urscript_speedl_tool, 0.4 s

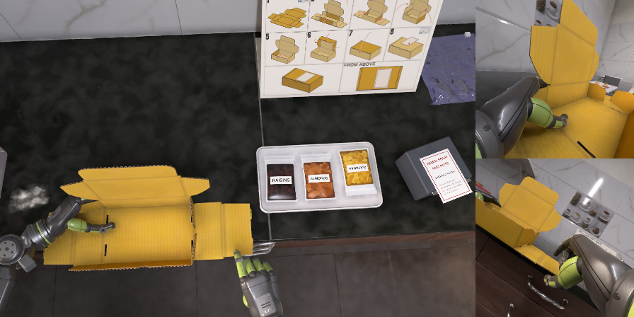R 13 961 80, -30 68 67, -19 -73 66, 30, tips 15 16 125, 15 78 125, 6 44 74, -10 40 66, -21 39 59. L -294 969 203, 88 48 6, -20 48 -86, 53, tips 22 -18 125, 21 -85 126, 4 -85 125, -13 -85 122, -28 -88 109. Base. Camera 1842, 1 94 33, 100 -1 0

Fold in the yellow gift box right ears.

speedl(in_tool([-0.009, -0.077, -0.004, -0.66, 0.01, -0.15]), a=5) # right
rq_move(173) # right
set_thumb([0.000, 0.000, 0.000]) # right
set_index([0.000, 0.000, 0.000]) # right
set_middle([0.000, 0.000, 0.000]) # right
set_ring([0.000, 0.000, 0.000]) # right
set_little([0.000, 0.000, 0.000]) # right
speedl(in_tool([0.001, 0.001, -0.001, 0.00, 0.00, 0.00]), a=5) # left
rq_move(122) # left
set_thumb([0.040, -0.076, 0.011]) # left
set_index([-0.001, 0.015, -0.001]) # left
set_middle([0.000, 0.006, 0.000]) # left
set_ring([0.000, 0.000, 0.000]) # left
set_little([0.000, 0.000, 0.000]) # left
set_base([0.000, 0.000, 0.000])
